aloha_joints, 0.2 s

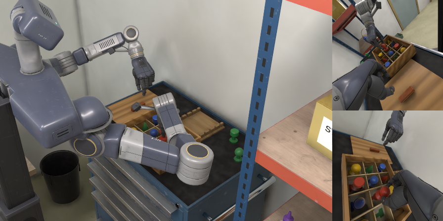R joints 51 83 -95 113 67 -51 23, 455 -86 100, 3 3 -100, 72 69 4, 16, tips 15 26 125, 15 69 125, 7 44 65, -10 42 58, -22 40 53. L joints 33 71 -60 62 97 -98 -75, 532 154 127, 0 -3 -100, 22 97 -3, 18, tips 15 -24 124, 15 -70 125, 6 -43 74, -10 -40 66, -22 -39 59. Torso joints 685. Base. Camera -350 -1043 1090, 53 62 -58, 76 -65 0
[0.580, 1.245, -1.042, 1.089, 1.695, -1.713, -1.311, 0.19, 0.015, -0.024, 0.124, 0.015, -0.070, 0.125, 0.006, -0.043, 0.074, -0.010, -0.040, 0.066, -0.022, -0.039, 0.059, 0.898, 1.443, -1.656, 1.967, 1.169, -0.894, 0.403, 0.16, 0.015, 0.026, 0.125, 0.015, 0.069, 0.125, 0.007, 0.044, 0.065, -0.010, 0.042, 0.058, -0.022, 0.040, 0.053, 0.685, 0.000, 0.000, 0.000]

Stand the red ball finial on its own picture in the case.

[0.580, 1.245, -1.042, 1.089, 1.695, -1.713, -1.311, 0.19, 0.015, -0.024, 0.124, 0.015, -0.070, 0.126, 0.006, -0.043, 0.074, -0.010, -0.040, 0.066, -0.021, -0.039, 0.059, 0.915, 1.386, -1.705, 1.962, 1.099, -0.855, 0.399, 0.01, 0.015, 0.034, 0.123, 0.016, 0.061, 0.124, 0.007, 0.044, 0.065, -0.010, 0.041, 0.058, -0.021, 0.040, 0.053, 0.685, 0.000, 0.000, 0.000]
